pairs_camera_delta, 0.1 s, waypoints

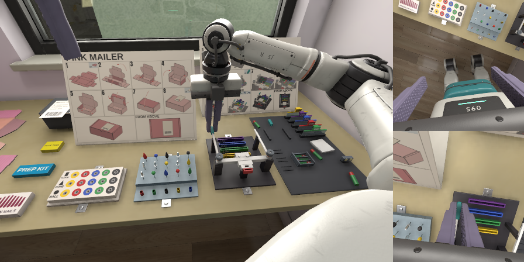R 49 -12 548, 0 76 65, 100 -6 7, 10. L -151 -41 91, 0 76 64, 84 -35 42, 128. Base. Head -33 40. Camera 413, 0 -76 -64

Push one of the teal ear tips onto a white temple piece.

R: position x=+1 y=+9 z=-8 rotation rx=-0.5 ry=+0.3 rz=+0.4 grip=-10 | L: position x=+1 y=+1 z=-1 rotation rx=+0.1 ry=+0.0 rz=+0.0 | base forward=+0 left=+0 turn_left=+0.0 | head pan=+1.0 tilt=-0.8
